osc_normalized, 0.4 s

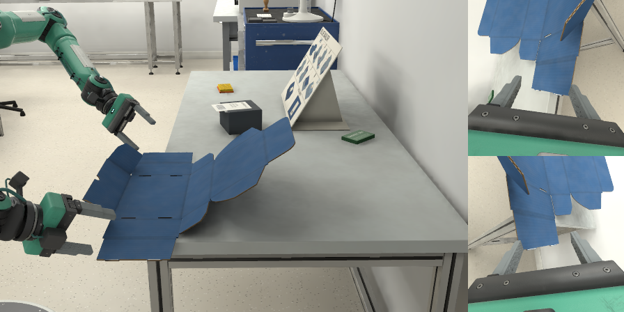R 488 -287 842, 71 53 -46, 56 -3 83, 82. L 486 267 842, 71 -53 -47, -56 -3 -83, 82. Base. Camera 750 -1179 1349, 0 93 -37, 100 0 -1

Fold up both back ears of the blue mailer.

[0.061, -0.004, 0.084, 0.023, 0.223, 0.018, -0.49, 0.063, 0.002, 0.077, -0.012, 0.239, -0.013, -0.49, 0.000, 0.000, 0.000]
